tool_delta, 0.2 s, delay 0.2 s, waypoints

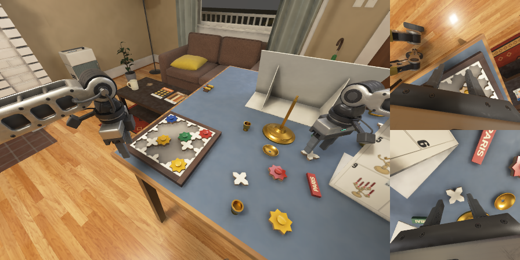R 423 395 343, 0 100 0, -97 0 -23, 55. L -215 358 314, 0 100 0, -19 0 98, 50. Base. Camera 442, 0 67 74, 100 0 0

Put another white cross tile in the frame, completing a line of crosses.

R500502506500500500500 L500499500 B500500500
